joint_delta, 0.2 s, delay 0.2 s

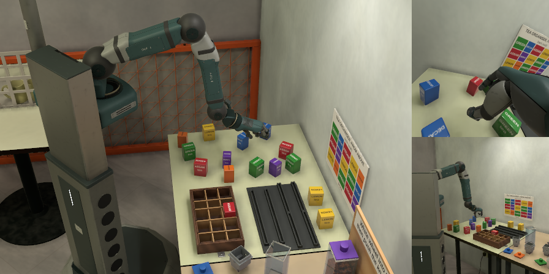R joints 41 65 107 -45 30, 516 -361 105, 44 2 -90, 41 -89 18, 32, tips 14 14 124, 15 79 125, 6 44 74. Torso joints 777. Base. Camera -827 -1345 1356, 58 55 -60, 68 -73 -2

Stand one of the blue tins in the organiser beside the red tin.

R415546387557722501t500500500i500500500m500500500 B500500500
